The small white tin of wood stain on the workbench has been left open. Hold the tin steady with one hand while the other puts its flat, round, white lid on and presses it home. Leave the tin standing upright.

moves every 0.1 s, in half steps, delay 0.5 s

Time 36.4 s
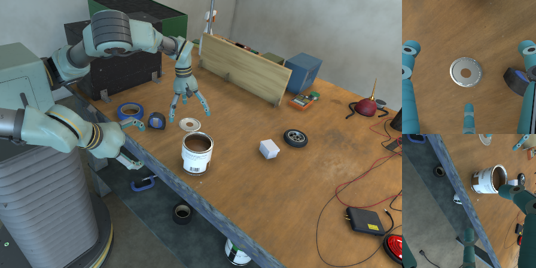C540 R468630385543567560590463477132t500388626i548528647m452528647e375571335 L505651465516598492427506432142t500582647i571460647m429459647e451566422

R533530524533534493500 L496514503
R534530527533534493500
R534530527532534494500
R534530525535534493500e522680471
R534530525533534493500e522702489 Le503504499
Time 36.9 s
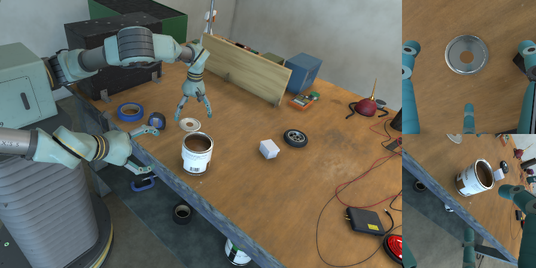C540 R476636391561550561579469447132t500388626i548528647m452528647e378579332 L508661477499600500432499427142t500582647i571460647m429459647e463576429

R535530523533534493500e519714512
R535528520531532493500e517704541
R529522517527528496500e511664548 L497496501
R520514510520522497500e507618547
R511506506
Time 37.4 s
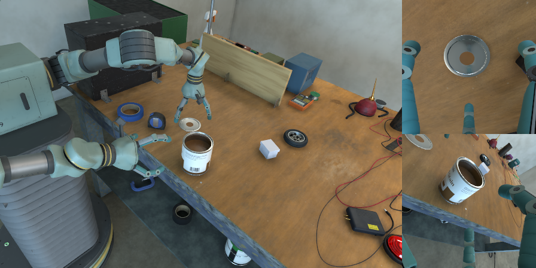C540 R485643396578532554561482423132t500388626i548528647m452528647e384605325 L508663478499600500432499427142t500582647i571460647m429459647e464578430

hold
R498498499501502498500
hold
hold
hold
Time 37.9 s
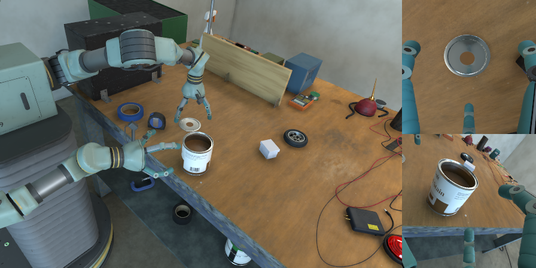C540 R492649400589519541542499409132t500388626i548528647m452528647e387644330 L508663478499600500432499427142t500582647i571460647m429459647e464578430

hold
L498498499
hold
L498498499
hold
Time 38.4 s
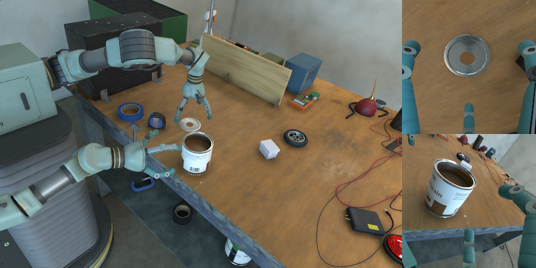C540 R493649400590518539539500408132t500388626i548528647m452528647e387647332 L508663478499600500432499427142t500582647i571460647m429459647e464578430

hold
R503502504 L499502502t500492500i494503500m506504500
R510512507 L498508504t500488500i490505500m510506500
R523526512 L499518506t500489500i491505499m509505499
R538540518 L499526506t500492500i491505499m508504499
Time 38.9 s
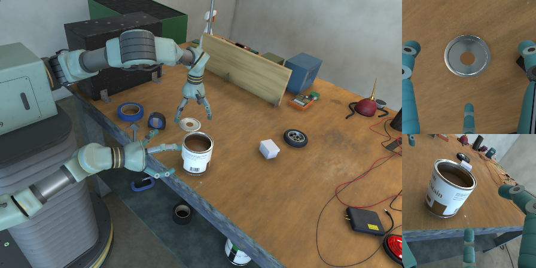C540 R493649400590518539539500408132t500388626i548528647m452528647e387648332 L508663478499600500432499427142t500582647i571460647m429459647e464578430

R554548526 L499534506499500497500t500494500i497502500m503501500
R567552532 L497538505i497502500m503502500
R571546533501500498500 L496536503t500498501i489507501m511507501
R567534531 L495532502t500503500i498501500m502501500
R557522525 L496524500t500496500i493504500m506504500
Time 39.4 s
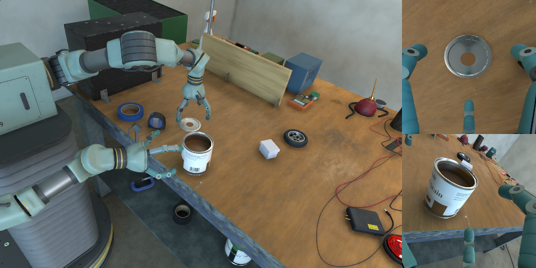C540 R495651401590518539539500408132t500388626i548528647m452528647e388649334 L508664478499600500432499427125t500570647i561464647m439465647e465579430

R545512521 L497516501t500499499i504497499m496498499
R535506518500500500500 L498510499
R528502515 L498508499
R520500510
R512498506 L496502500
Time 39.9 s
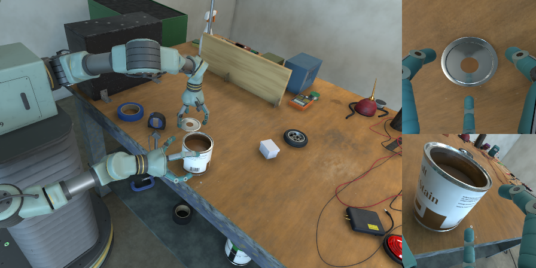C540 R510662408590517539540500408132t500388626i548528647m452528647e395652348 L509673479500600500432500427107t500565647i552470647m448470647e468584430

hold
hold
hold
hold
hold
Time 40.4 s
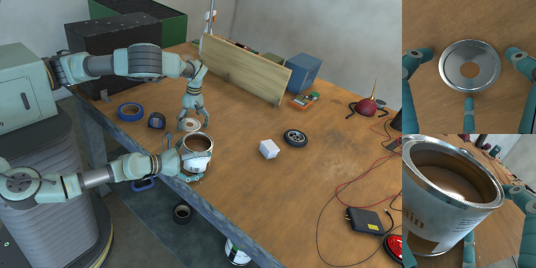C540 R519664412590517539540500408132t500388626i548528647m452528647e401648359 L509676479500600500432500427112t500564646i555468646m445468647e469587430

L497500501t500494500i496503500m504502500
L497502501t500493500i495503500m505502500
Li495503500m505502500
Lt500498500i495503500m505503500
Li495503500
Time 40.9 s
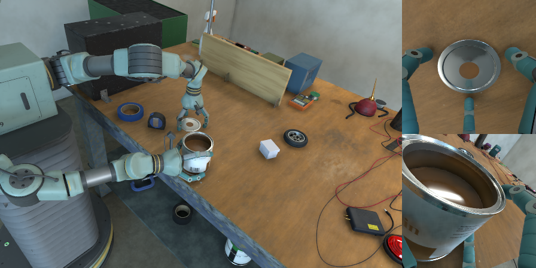C540 R520664412590517539540500408132t500388626i548528647m452528647e402647360 L508676479500600500432500427112t500564646i555468646m444468647e469587430

Lt500499500i495503500m505503500
Lt500497500i495503500m505503500
Lt500496500i500500501m505503500
Lt500495500i491505500m509505500
Rt500504504i491495500m509495500
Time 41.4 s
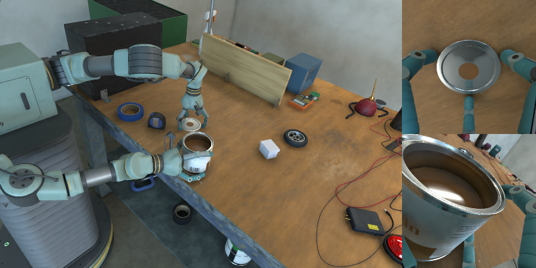C540 R520664412590517539540500408132t500388626i548528647m452528647e402647360 L508677479500600500432500427101t500558646i550471646m449470646e469587430

Rt500517514i484490500m517490500 Lt500495500i490506499m508505500
Rt500527518 Lt500493500i490506499m509505500
Rt500520513m505497500 Lt500493500i490506499m510506500
Rt500527513i491493498m508492498 Lt500494500i488506499m511506499
Rt500527512i487487496m509489498 Lt500494500i487507499m513507499
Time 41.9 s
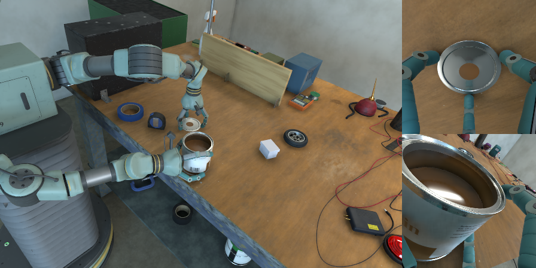C540 R520664412590517539540500408132t500388626i548528647m452528647e402647360 L509677479500600500432500427094t500556646i547473647m453473646e469587430

Rt500529511 Lt500493499i486507498
Rt500530511m508486498 Lt500492499i485508498m515508498
Rt500531510i489482497 Lt500491499i483509497m516509498
Rt500531510 Lt500490499i482509497m517509498
Lt500489499i481510497m519510498
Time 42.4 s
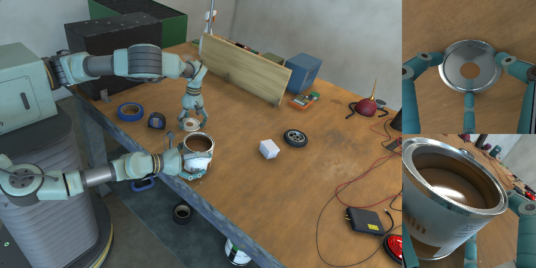C540 R519664412590517540540500408107t500405640i536526648m464527648e402647360 L509677480500600500432500427084t500550647i543476646m456475646e469587430

Lt500488499i480511496m520511497
Lt500487499i478512496m521511497
Lt500486498i477512495m522512496
Lt500485498i476513495m524513496
L496496498t500484498i475514495m525514495
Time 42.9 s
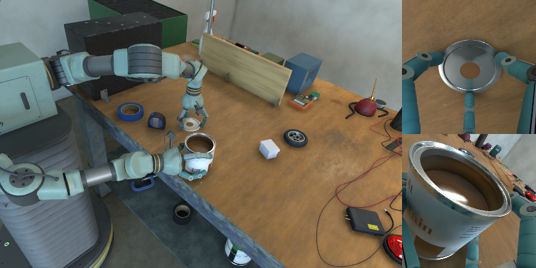C540 R520664412590517539540500408106t500411643i536530648m464531648e402647360 L509677480501600500432500427084t500550646i543476646m456475646e469587429

L496486498t500483497i474514493m526514494e498492504
L497468494t500482497i473515493m527515494e493482501
L497446489t500481497i472515492m528515493e484470496
L500420473t500480497i470516492m529516493e473462486
L503402456t500479496i469517491m530517492e463456476
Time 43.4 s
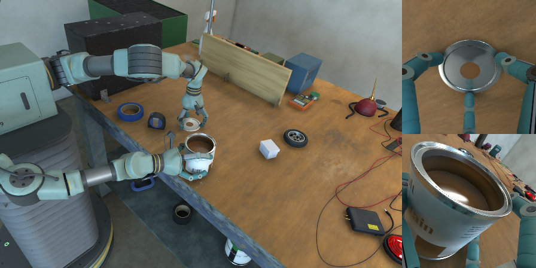C540 R520664412590517539540500408106t500412644i536531648m464532648e402647360 L509677479500600500432500427084t500550647i543476646m456475646e469587429

L506394436t500478496m532517492
L508398421t500477496i467518490m533518491e459486445
L511408404t500476495i466519489m534519490e464514431
L513420394e468532427
L514432386t500474494i464520487m536520488e473544432
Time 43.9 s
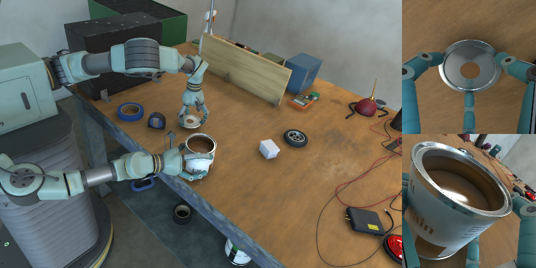C540 R520664412590517539540500408106t500412644i536531648m465532648e402647360 L509669477500600500432500427084t500550647i543476647m456475647e466582429

L513440380e476546438
L515452377t500472494i462521486m538521487e481554445
L514462374t500472493i461522485m539522486e487560451
L514476383t500471493i460522484m540522485e494564461
L512486396t500470493i459523484m541523485e500562470
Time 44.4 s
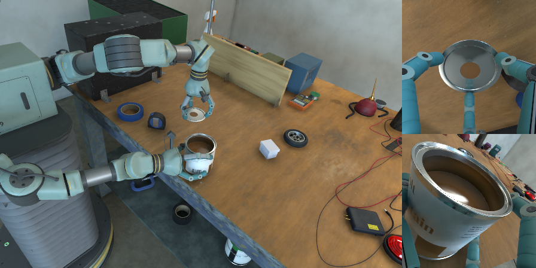C540 R520664412590517539540500408106t500412644i536531648m464532648e402647360 L511649460500600500432500427084t500550647i543476647m456475647e456578417

L509496414t500469492i458523483m542523484e504558479
L506504433
L502510454
L500514470
L499512484
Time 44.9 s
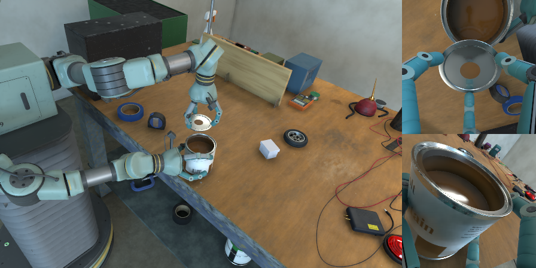C540 R520664412590517539540500408106t500412644i536532648m464532648e402647360 L515639434500600500432500427084t500550647i543476647m456475647e451589404

L499508493
hold
L496500500
hold
hold
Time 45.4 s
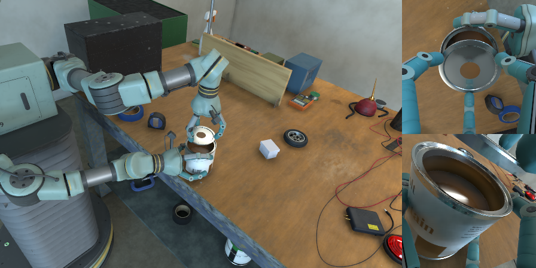C540 R520664412590517539540500408106t500412644i536532648m465532648e402647360 L517640419500600500432500427084t500550646i543476647m456475647e451598400

hold
L498502499
L499506497
L499512497
L499514497
